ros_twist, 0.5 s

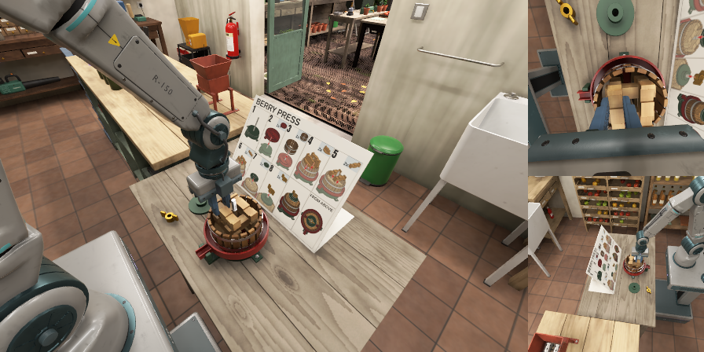R 392 78 135, 1 0 -100, 100 2 1, 21. Base. Camera 222 -280 582, 49 56 -67, 76 -65 0

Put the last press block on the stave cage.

twist: {linear: {x: 0.001, y: 0.000, z: -0.020}, angular: {x: -0.02, y: 0.00, z: 0.00}}
gripper: {position: 0.000}
cmd_vel: {linear: {x: 0.000, y: 0.000}, angular: {z: 0.000}}
